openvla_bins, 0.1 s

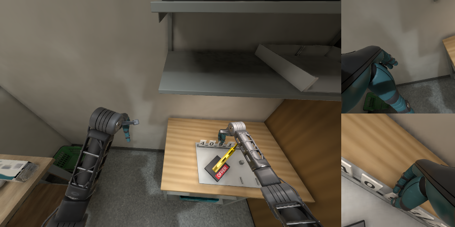R 381 212 862, -2 89 45, 5 -45 89, 10, tips 15 35 125, 21 61 125, 4 59 126, -13 60 121. L -213 83 570, 0 69 72, 28 69 -67, 96, tips 15 12 123, 21 -106 124, 4 -106 125, -13 -107 122. Base. Camera 859, 0 -69 -72

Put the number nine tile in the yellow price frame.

128 128 128 128 128 128 2 128 129 128 128 127 128 128 126 128 128 126 128 128 128 128 128 128 128 255 128 128 128 128 128 128 128 128 128 128 128 128 128 128 128
